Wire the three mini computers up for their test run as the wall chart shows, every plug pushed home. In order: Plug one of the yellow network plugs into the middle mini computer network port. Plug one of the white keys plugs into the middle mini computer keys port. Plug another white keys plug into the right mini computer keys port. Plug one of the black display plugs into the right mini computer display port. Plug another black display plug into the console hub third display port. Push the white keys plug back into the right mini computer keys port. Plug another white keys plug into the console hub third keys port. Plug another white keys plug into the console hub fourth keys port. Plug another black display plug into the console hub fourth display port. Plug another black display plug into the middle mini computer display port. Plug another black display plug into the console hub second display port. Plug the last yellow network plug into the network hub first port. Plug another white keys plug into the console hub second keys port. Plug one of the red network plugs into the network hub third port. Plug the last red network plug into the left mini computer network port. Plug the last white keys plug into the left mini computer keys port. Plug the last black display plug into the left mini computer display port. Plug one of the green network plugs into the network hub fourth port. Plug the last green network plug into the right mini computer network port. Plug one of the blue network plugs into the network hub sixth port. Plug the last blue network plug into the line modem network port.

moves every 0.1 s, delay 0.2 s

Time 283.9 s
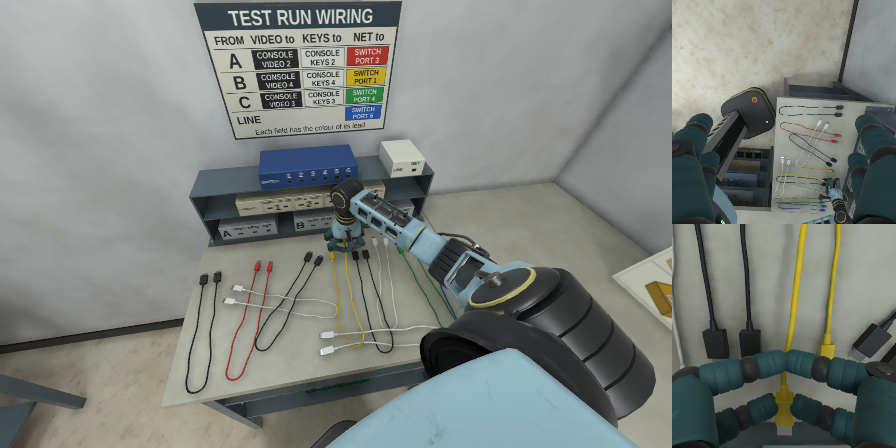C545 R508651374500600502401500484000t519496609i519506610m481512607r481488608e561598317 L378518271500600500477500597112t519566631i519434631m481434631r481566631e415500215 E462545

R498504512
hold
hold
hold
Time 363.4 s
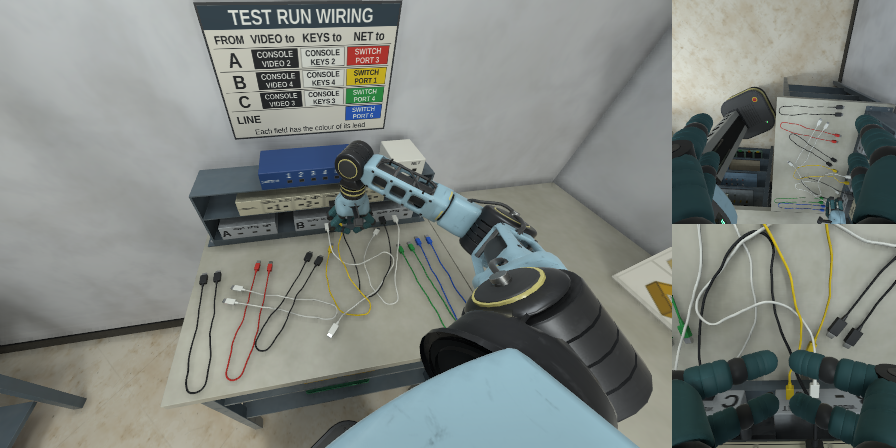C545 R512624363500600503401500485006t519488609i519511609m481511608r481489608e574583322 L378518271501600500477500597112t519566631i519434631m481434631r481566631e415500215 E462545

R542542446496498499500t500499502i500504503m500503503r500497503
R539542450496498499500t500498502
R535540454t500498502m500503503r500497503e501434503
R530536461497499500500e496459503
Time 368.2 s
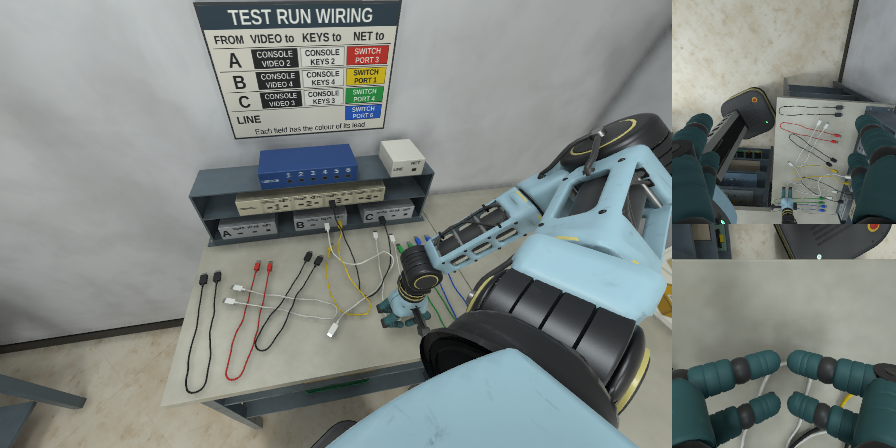C545 R542654316500600497402500482004t519490609i519510609m481510609r481490609e592541316 L378518271500600500477500597112t519566631i519434631m481434631r481566631e415500216 E462545

hold
R504496499
R509493500
R516489502501500500500
R521486503502500500500t500494500i500506500m500506500r500494500
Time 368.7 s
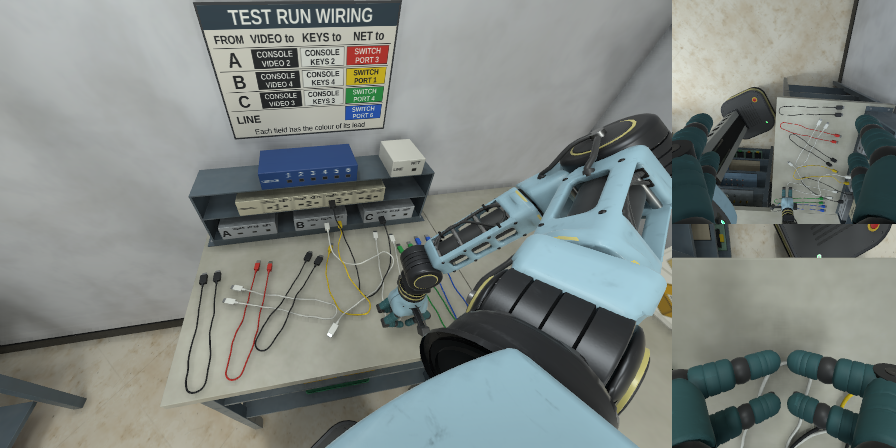C545 R543654316500600497402500482004t519490609i519510609m481510609r481490609e591539316 L378518271500600500477500597112t519566631i519434631m481434631r481566631e415500215 E462545

R526484503502500500500t500493500i500507500m500507500r500493500
R527483503502500500500
R525484503502500500500
R521487503
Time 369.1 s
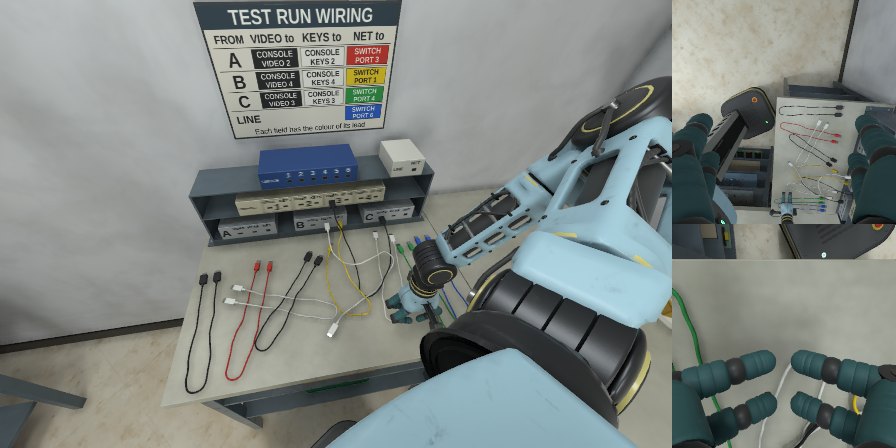C545 R549650317500600498402500482012t519486609i519514609m481514609r481486609e588530315 L378518271500600500477500597112t519566631i519434631m481434631r481566631e415500215 E462545

R514491501
hold
hold
hold
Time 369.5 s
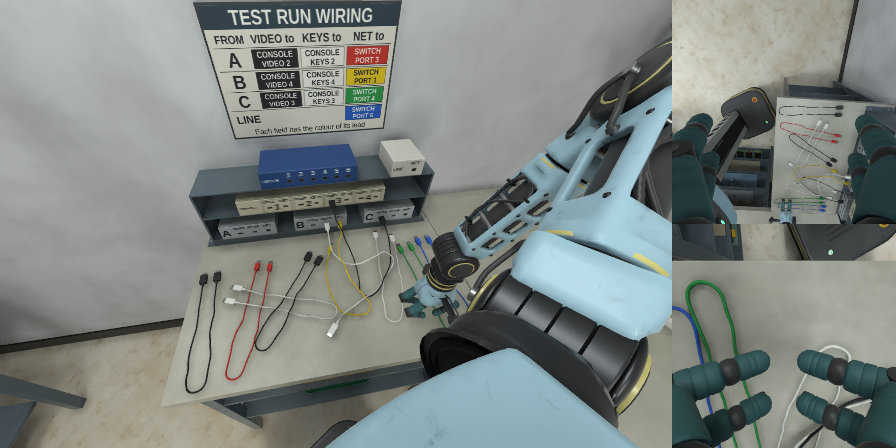C545 R556646319500600500402500482017t519483609i519517609m481517609r481483609e585520312 L378518271500600500477500597112t519566631i519434631m481434631r481566631e415500216 E462545

hold
hold
hold
R500500498
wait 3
R499500499
R495502503501497500500
R487505509502493500500
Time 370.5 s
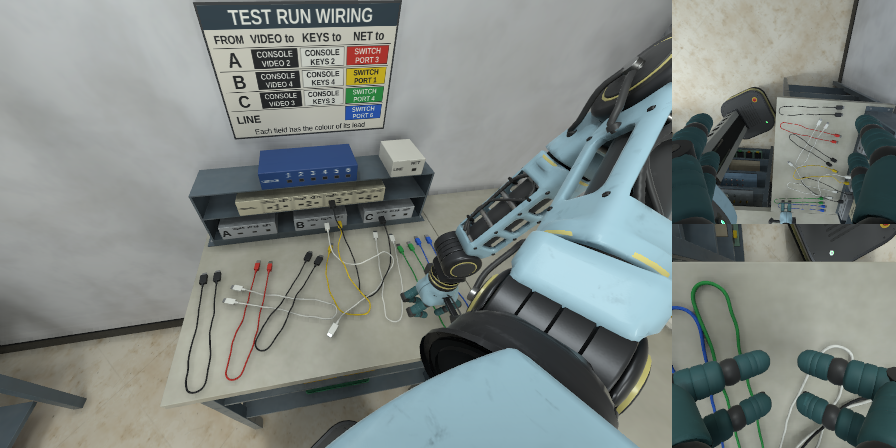C545 R557645319500600500402500482017t519483609i519517609m481517609r481483609e584519312 L378518271500600500477500597112t519566631i519434631m481434631r481566631e415500216 E462545

R477508516503489500500
R466509524505485500500e510533512
R456507533507483500500e514544511
R450503540508483501500e516553508
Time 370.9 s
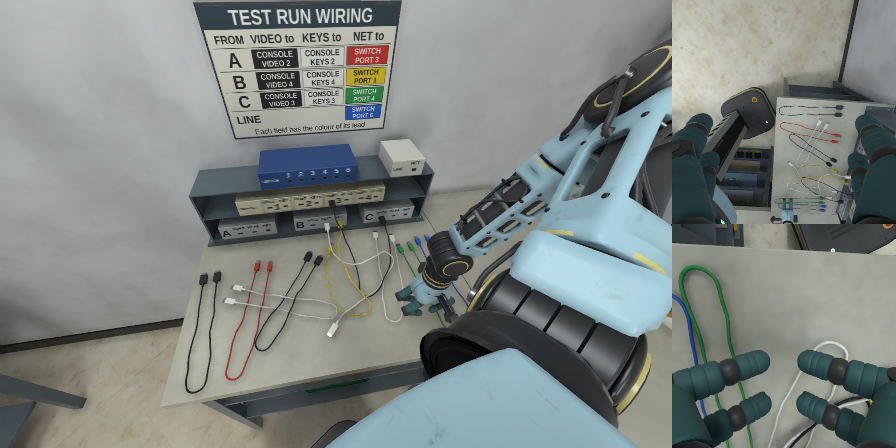C545 R553647321500600501403500476017t519483609i519517609m481517609r481483609e585523314 L378518271500600500477500597112t519566631i519434631m481434631r481566631e415500216 E462545

R449496546509486501500
R456487550509491501500
R470479553507496500500
R491474551504502499500e517568482
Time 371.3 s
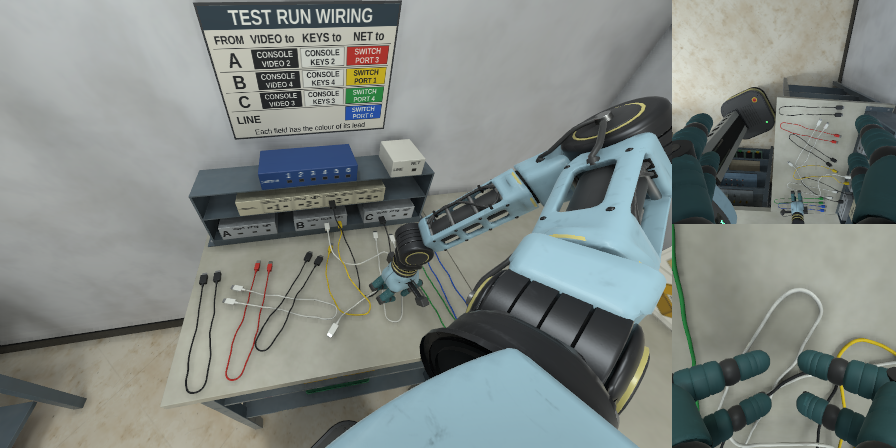C545 R537649334499600509410503457017t519483609i519517609m481517609r481483609e590539317 L378518271500600500477500597112t519566631i519434631m481434631r481566631e415500215 E462545

R513473545500507498500e517566474
R537475535496511497500e515560468
R553479522492513498500e513552464
R562485509489514498500e510543464
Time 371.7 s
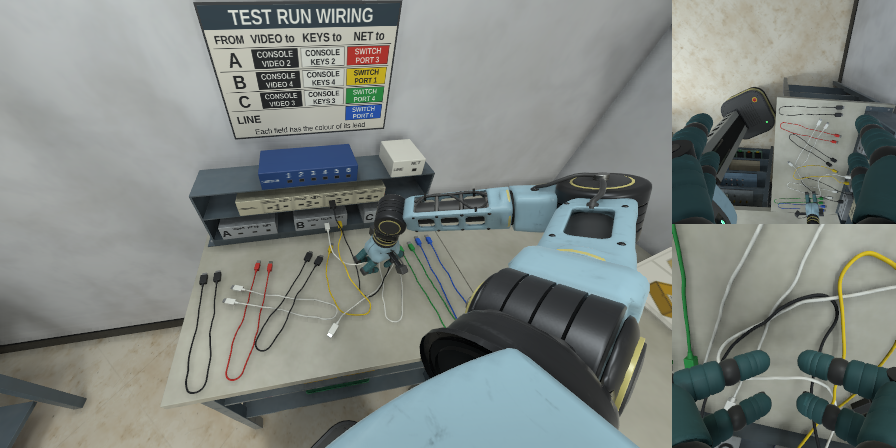C545 R532640354500599513410505458018t519483609i519517609m481517609r481483609e597567310 L378518271501600500477500597112t519566631i519434631m481434631r481566631e415500215 E462545

R561490499488513499500e507533468
R553494492489511499500e504524474
R540496490491508499500e502515482
R525498492494505499500
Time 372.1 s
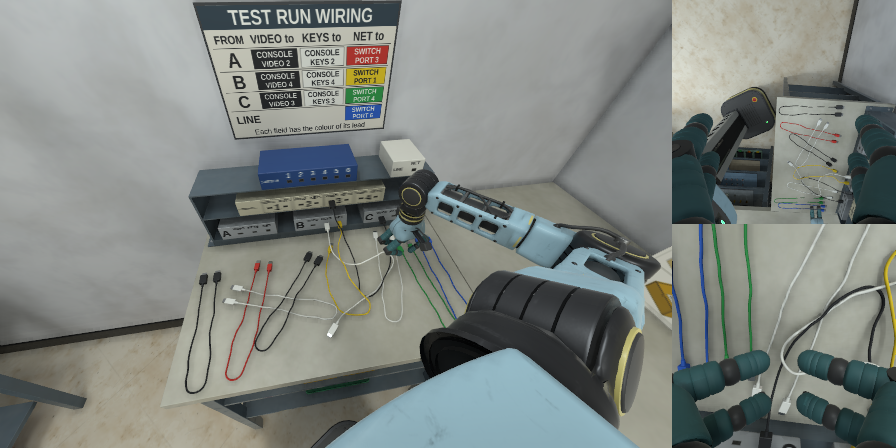C545 R549635358501600502405502470018t519483609i519517609m481517609r481483609e600578300 L378518271501600500477500597112t519566631i519434631m481434631r481566631e415500215 E462545

R511498495
hold
hold
hold
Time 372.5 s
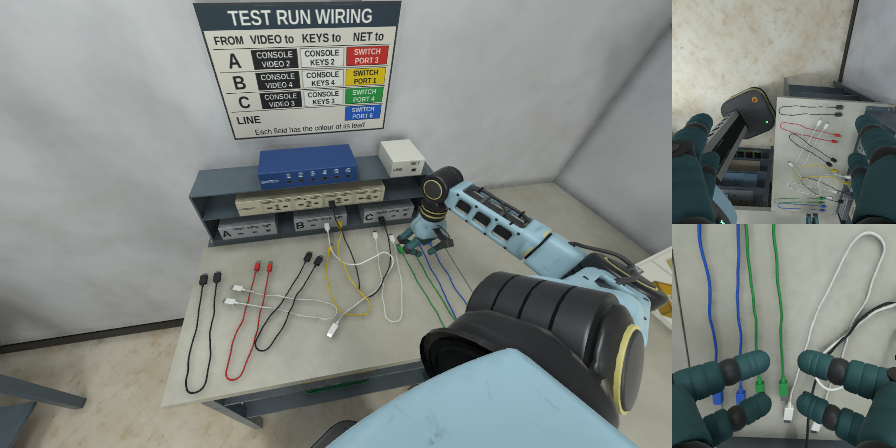C545 R559635355501600493403499477018t519483609i519517609m481517609r481483609e601583295 L378518271500600500477500597112t519566631i519434631m481434631r481566631e415500215 E462545

hold
R500504499
R500509499
R500516499
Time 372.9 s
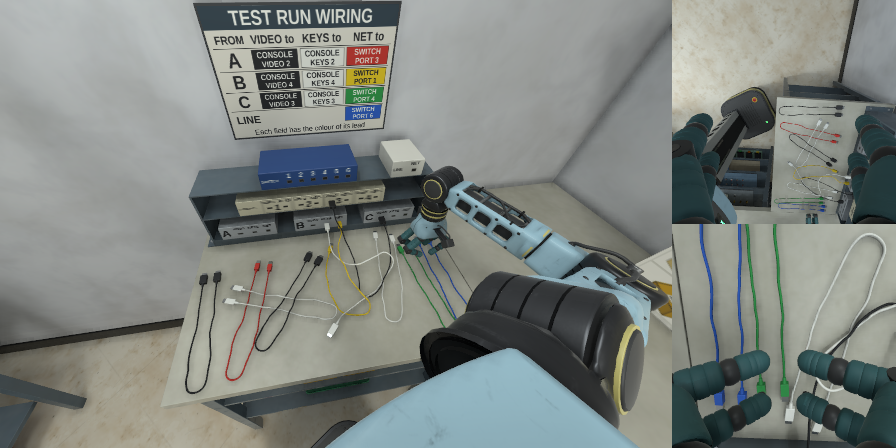C545 R560635355502600493403500477018t519483609i519517609m481517609r481483609e601582295 L378518271500600500477500597112t519566631i519434631m481434631r481566631e415500215 E462545

R500521499
R500527498
R500530498
R500530498
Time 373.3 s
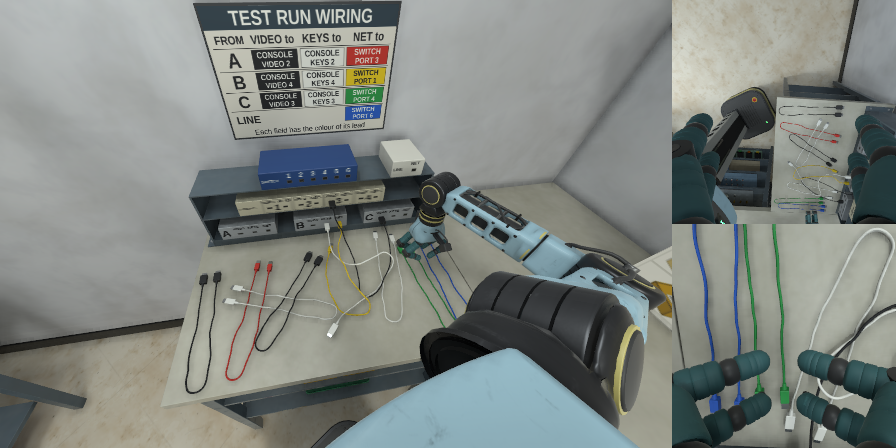C545 R560641355502600493403500477018t519483609i519517609m481517609r481483609e600583295 L378518271500600500477500597112t519566631i519434631m481434631r481566631e415500215 E462545

R500527499
R500522499
R500516499
R500510498
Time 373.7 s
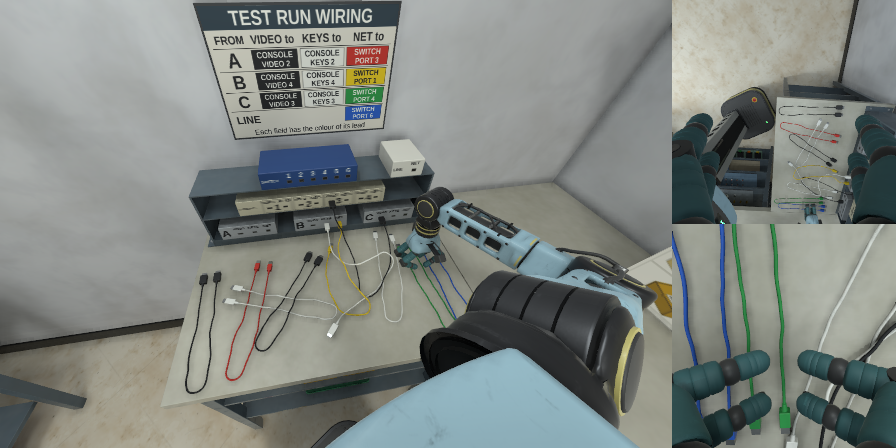C545 R560650355502600493403500477018t519483609i519517609m481517609r481483609e599585295 L378518271500600500477500597112t519566631i519434631m481434631r481566631e415500215 E462545

hold
hold
hold
hold
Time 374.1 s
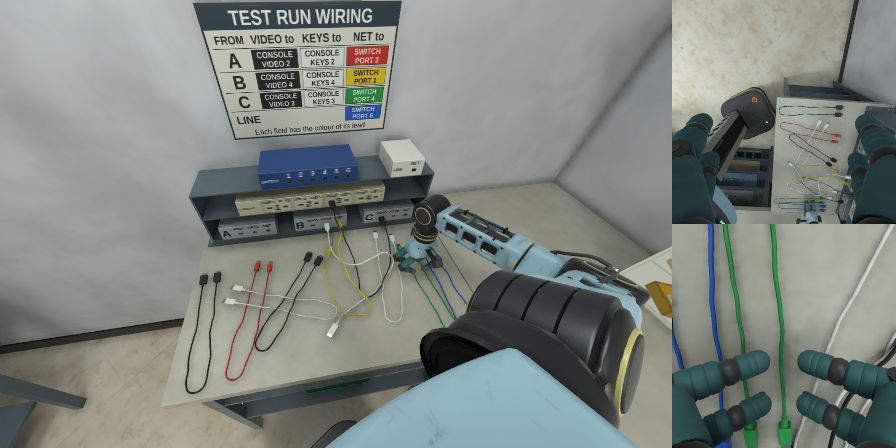C545 R560655355502600493403500477018t519483609i519517609m481517609r481483609e599586295 L378518271500600500477500597112t519566631i519434631m481434631r481566631e415500215 E462545

R501505499t500501499i500498499m500498499r500502499
R501511499500501500500t500503498i500495498m500495497r500505497
R501516500t500501499i500498499m500498499r500502499
R501516500t500503499i500496498m500495498r500505498
R500515499t500500502i500501502m500501502r500499502
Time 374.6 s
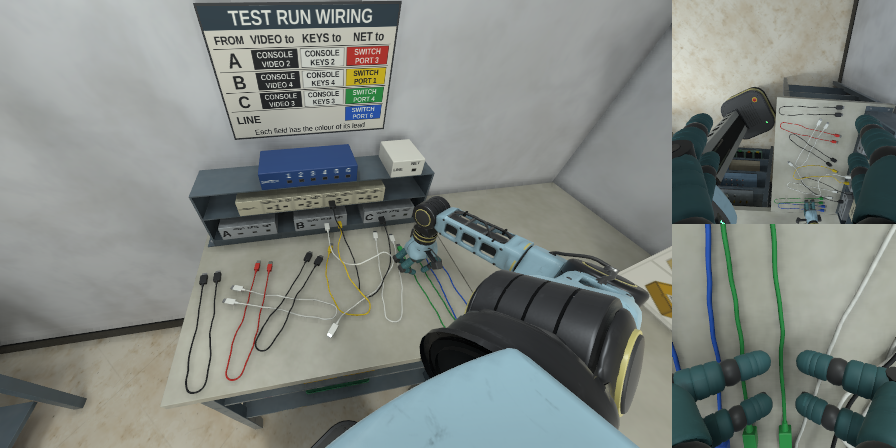C545 R560656355502600493403500477015t519484608i519515608m481515608r481484608e598586295 L378518271500600500477500597112t519566631i519434631m481434631r481566631e415500215 E462545

R500512498
R500509498t500499501i500502502
R500506499
R500503499
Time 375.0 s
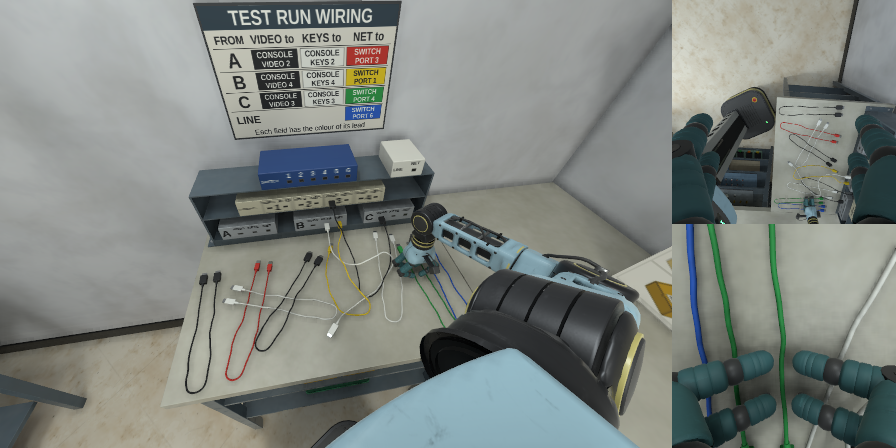C545 R560662355502600493402500478012t519485609i519514609m481514609r481486608e597588295 L378518271500600500477500597112t519566631i519434631m481434631r481566631e415500215 E462545

hold
hold
Rt500505500i500495500m500496501r500504501
hold
